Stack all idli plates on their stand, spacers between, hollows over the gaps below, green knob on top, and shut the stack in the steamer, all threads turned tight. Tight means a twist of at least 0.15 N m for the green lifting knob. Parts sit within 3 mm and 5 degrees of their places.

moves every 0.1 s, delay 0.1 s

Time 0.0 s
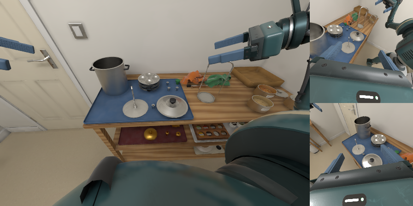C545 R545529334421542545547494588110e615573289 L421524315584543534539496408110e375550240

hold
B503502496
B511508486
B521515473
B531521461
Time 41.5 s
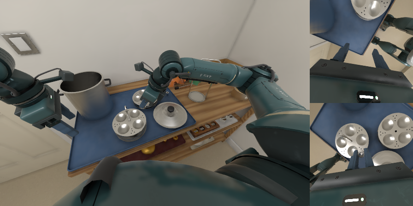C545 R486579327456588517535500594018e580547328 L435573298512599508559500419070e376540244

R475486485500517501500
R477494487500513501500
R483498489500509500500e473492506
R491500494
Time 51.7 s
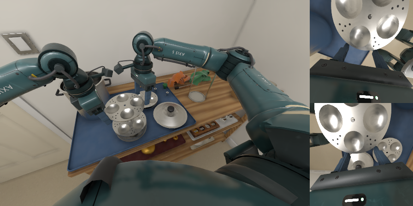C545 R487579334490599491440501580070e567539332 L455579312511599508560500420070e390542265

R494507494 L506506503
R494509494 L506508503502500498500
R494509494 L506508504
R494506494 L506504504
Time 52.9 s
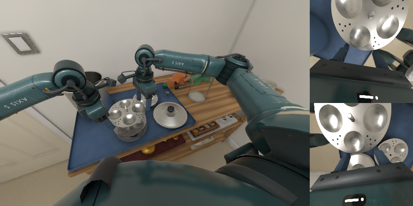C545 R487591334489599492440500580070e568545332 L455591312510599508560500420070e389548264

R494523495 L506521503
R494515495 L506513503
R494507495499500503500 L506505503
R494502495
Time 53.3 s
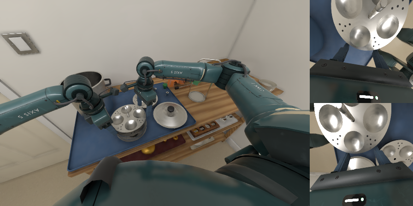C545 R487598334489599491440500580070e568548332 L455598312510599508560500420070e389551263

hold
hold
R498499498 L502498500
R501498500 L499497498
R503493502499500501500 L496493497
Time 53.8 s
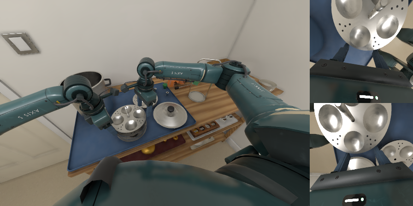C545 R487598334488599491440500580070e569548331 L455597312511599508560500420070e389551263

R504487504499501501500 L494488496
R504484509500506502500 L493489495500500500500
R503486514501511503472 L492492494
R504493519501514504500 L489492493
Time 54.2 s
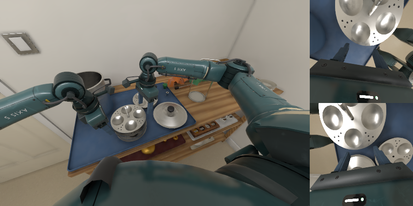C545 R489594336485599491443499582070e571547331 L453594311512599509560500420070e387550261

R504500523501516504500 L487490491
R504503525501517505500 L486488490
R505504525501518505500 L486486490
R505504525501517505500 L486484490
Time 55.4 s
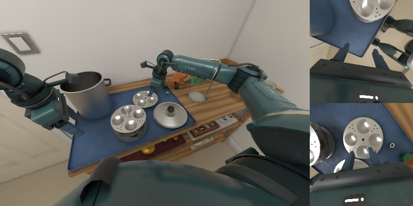C545 R494596370466593515521492597042e581550328 L436575299512599509560500420070e376541245

R506504525502517504500 L496495498
R506504526501517504500
R506503526501517505500e498499501
R506503525501517505500 L500500500
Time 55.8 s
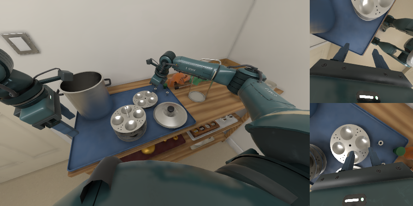C545 R496598381465590525546493588042e580551328 L435573298512599509560500420070e376540244

R506504525501517505500
R505506524501517505500
R506507524502517504500
R505512521502516504500
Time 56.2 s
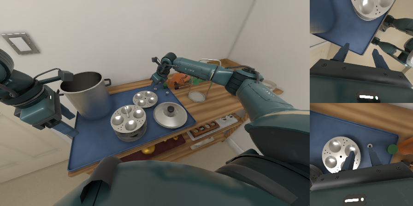C545 R499600391466588534566496575042e579552328 L435573298512599509560500420070e376541244

R505517518501515504500
R504516513501512503500
R502512508501508502500
R501507503
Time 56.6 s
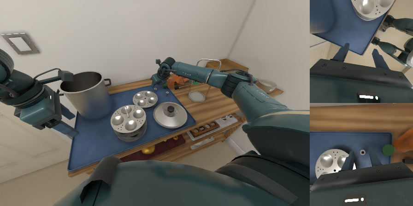C545 R501606399469585543581499559042e576555328 L435573298512599509560500420070e376541244

hold
R500500500500500500500
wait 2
R500505500
R499511500
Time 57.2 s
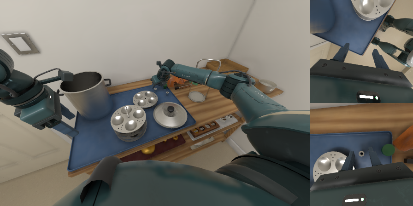C545 R501608400470585544583500557042e576557328 L435573298512599509560500420070e376541244

R499516499
R499516499
R499512500
R500509500
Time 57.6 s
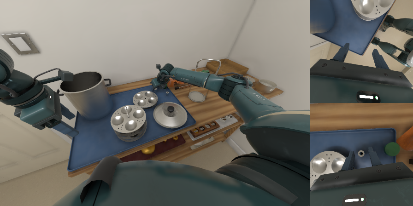C545 R500614399470585544582500557042e575559328 L435573298512599509560500420070e376541244

R500505500
hold
hold
R500499500500500500460
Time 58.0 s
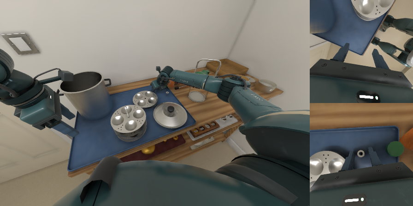C545 R500616399470585544582500557042e575560328 L435573298512599509560500420070e376541244

R500500500500500500460
R500500500500500500462
hold
hold
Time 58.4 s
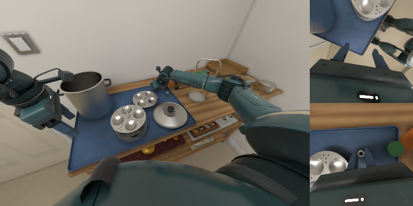C545 R500616399470585544582500557018e575560328 L435573298512599509560500420070e376541244

hold
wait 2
R499491498500499500500
R498481493500498500500
R494472484500497500500
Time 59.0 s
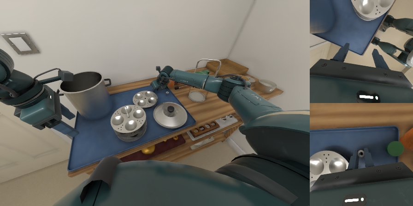C545 R500613399469585544582500557017e576558328 L435573298512599509560500420070e376541244

R490468474500495500500
R488467467500494500500
R487471462499494500500
R486474459499495500500
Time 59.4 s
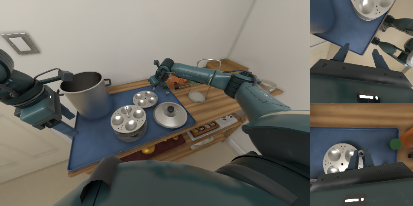C545 R496600386466584542577500563017e581554327 L435573298512599509560500420070e376541244

R485477457500495500500
R484477456500494500500e505489500
R484478456499494500500
R485478456499494500500
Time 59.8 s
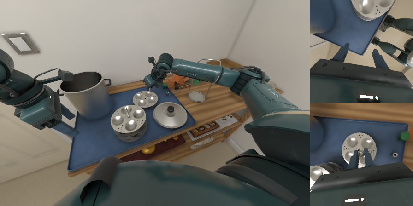C545 R490590370463584539573500569017e583551327 L435573298512599509560500420070e376541244

R484478456500494500500
R484477457500494500500
R484478456499494500500
R484481455499494500500
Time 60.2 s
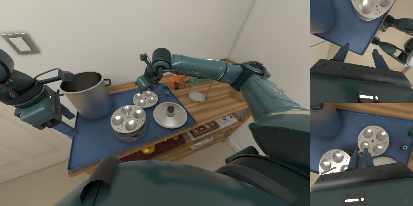C545 R484581350460585536566500575017e580547328 L435573298512599509560500420070e376541244

R484485455500494500500
R485490455500495500500
R486494458500496500500
R489497468500497500500e482494505
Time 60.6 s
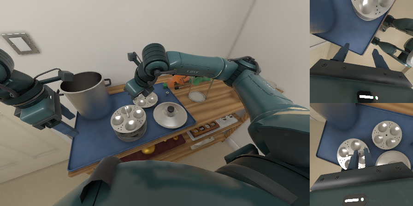C545 R478574330458585532560500580017e572544331 L435573298512599509560500420070e376541244

R492500479 Le500496500
R496500490
R499500497
hold
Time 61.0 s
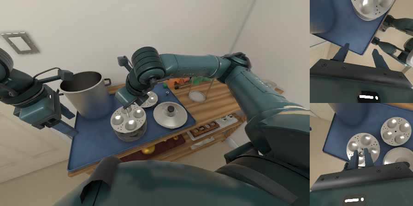C545 R474573320457585531557499582017e566542333 L435573298512599509560500420070e376539243

hold
hold
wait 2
R493501504
R488502508
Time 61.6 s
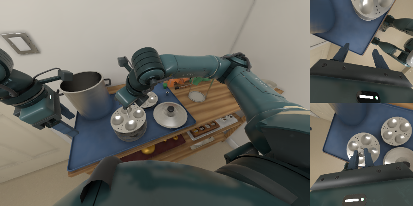C545 R474573320457585531557500582017e565542333 L435573298512599509560500420070e376539243

R489503507
R494504505
R497505502
R499505500
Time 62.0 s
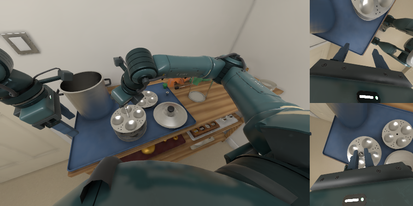C545 R470575323457585531557500582017e563543333 L435573298512599509560500420070e376539243

hold
hold
hold
R500508500
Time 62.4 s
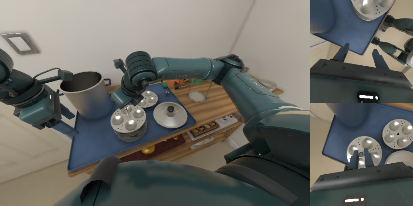C545 R470576323457585531557500582017e563543333 L435573298512599509560500420070e376539243

R500517500
R500526500
R500532500
R497530499
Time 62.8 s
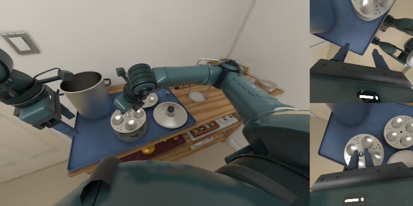C545 R470586323457585531557500582017e564549332 L435573298512599509560500420070e376539243

R493523497
R486513494
R480504492
R478500491500499500500
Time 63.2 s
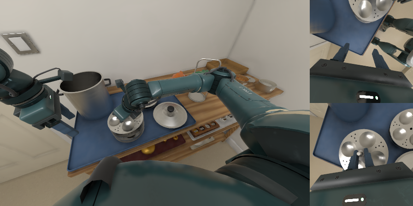C545 R464593320457585531558500582017e558554332 L435573298512599509560500420070e376539243

R478500491
R478500491
R478500491
R481500493
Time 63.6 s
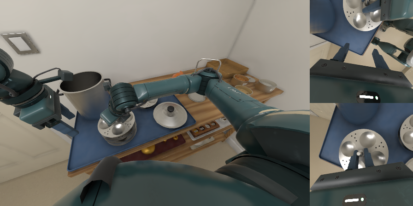C545 R455593317457585530557500582017e547554332 L435573298512599509560500420070e376539243

R485500494
R492500496
R497500499500500501521
R499500500
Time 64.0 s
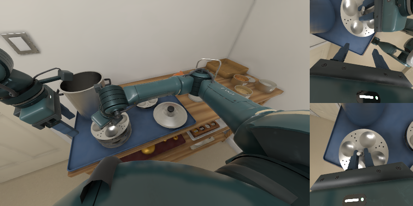C545 R451593315456585530557500582020e543555331 L435573298512599509560500420070e376539243

hold
hold
hold
hold
hold
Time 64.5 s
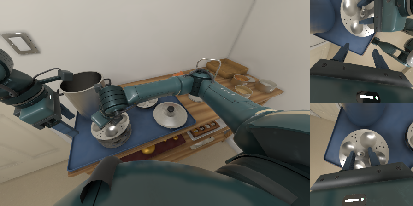C545 R451593315456584530557500582038e543555331 L435573298512599509560500420070e376539243

R505491497
R510481494500500500532
R515470492500499499500e507481504
R518467495500497498500e513478505
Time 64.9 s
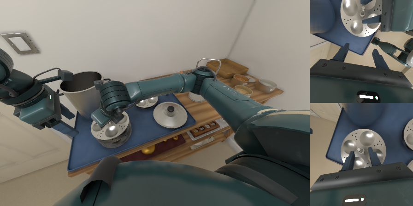C545 R454587313456585530557500582045e544553332 L435573298512599509560500420070e376539243

R521482511500491497500
R522500528500486495500 L501499500
R523509537499483494500 L501491502
R522510537499483493500 L502484505
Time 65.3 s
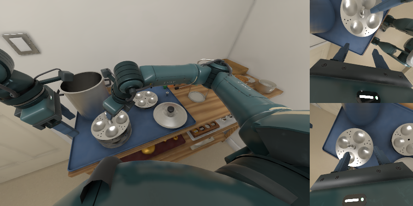C545 R465582322457588522540497592070e559548333 L435572298512599509560500420070e376539244

R522509537500483494500 L509487516
R523509537500483494500 L516494530
R524510538500483494500 L520504539
R523509537501482494500 L521512541
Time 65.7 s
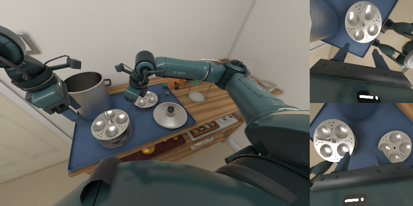C545 R474586339461591511515495599070e570548331 L441569310512599509560500420070e382537256

R523509536501482494500 L522516541
R524509537500483493500 L522516541
R524509537500483493500 L522516542
R523509537500482494500 L522516542
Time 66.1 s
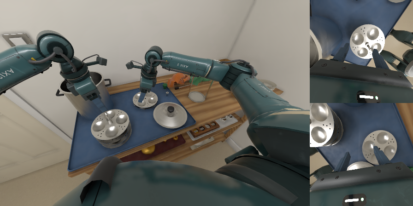C545 R484590356468595502488494599070e573548331 L451575328512599509560500420070e394539270

R523509537500482494500 L522517542
R523509536501483494500 L522517542
R523510536501483494500 L522518541
R523513535500483494500 L521519540
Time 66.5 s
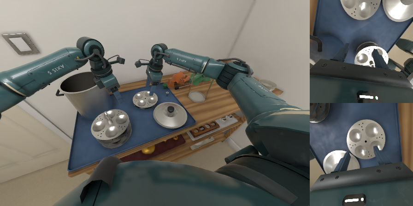C545 R493594370476597495465496594070e570547331 L459582344512599508560500420070e406540279

R521520532500483494500 L519526536
R517527527501485495500 L516533531
R512526519501489496500 L511539522
R507520511501493497500 L506540513
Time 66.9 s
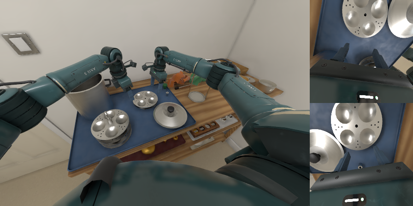C545 R501603383485598491444499583070e561548333 L467594359512599508560500420070e424544287

R503511504500496498500 L503532506501500499500
L501521502
R500500500 L499511500
hold
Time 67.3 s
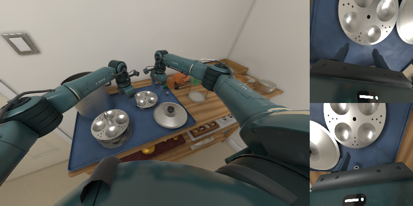C545 R503608385488599490440501580070e557550333 L468607361513599509560500420070e429551288

hold
hold
hold
R500507500 L500507500
R500513500 L500513500
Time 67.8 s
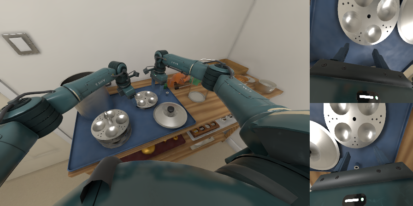C545 R503609385488599490440500580070e557550333 L468608361513599509560500420070e429551288

R499516500 L500516501
R499515500 L501515501
R497510498 L503510502
R495503496 L505503504
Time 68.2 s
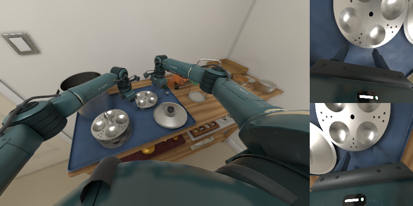C545 R502615385488599490440501580070e556553332 L468614361513599509560500420070e431554288

R494500495 L506499504
R494498496 L506498504
R492491494 L505490503
R490482491 L503480500
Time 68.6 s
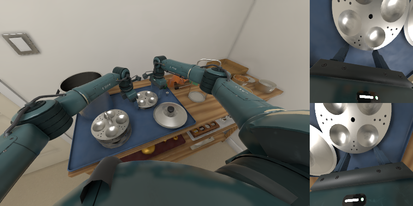C545 R501613384489599491440500580071e557552332 L469613362511599508559500419070e434553288

R486472484 L499470492
R482465476499499502500 L495464484
R479459472 L492459479
R478457469 L491456477
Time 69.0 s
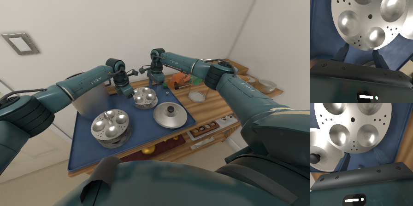C545 R498602379489599492440500580071e560549333 L466601356511599508559500419070e425549287

R477456468 L489456476501498498500
R477458466 L489457474
R475462463498499502500 L487461471501498498500
R472467459 L485467467
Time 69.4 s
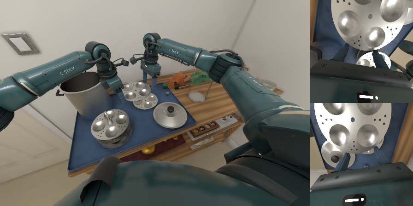C545 R490582365489599492440500580071e561540333 L458581343511599508559500419070e406540279

R470475455 L482474463501498498500
R468483452 L480482460
R467490450 L480490458501498498500
R467495449 L480495457
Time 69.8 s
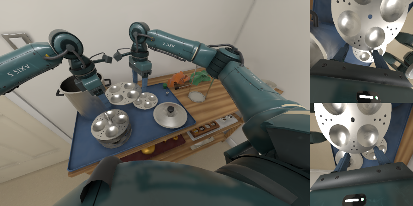C545 R479574347490599492440500580071e557537333 L447574324511599508560500420070e391538267

R468498451 L481498459
R470500455499499503500 L483500463
R476503464 L489503473
R483507475e489502500 L495506484
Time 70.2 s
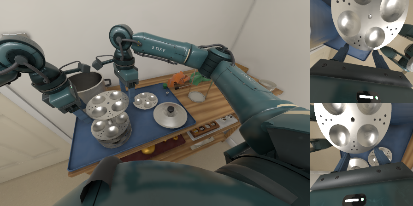C545 R471574331489599492439500579071e551537334 L439574309511599509561501420070e382539255

R488510484e493502499 L500509492
R491511489 L503511498
R493507492 L505507501
hold
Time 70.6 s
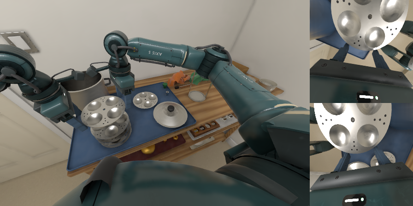C545 R469578327489599492439500579071e549537333 L436577305511599508561500420070e379541249

hold
hold
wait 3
R493501494 L505501503
R493504494 L505504503
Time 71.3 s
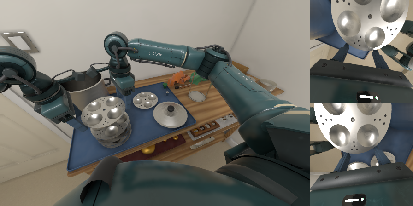C545 R469578327489599492439500579071e549538333 L436577305511599508561500420070e378541249

R494506493499500502500 L505506503
R494507493 L505507503
R494509493499501502500 L505508504502500498500
R495510493 L505509504502501498500
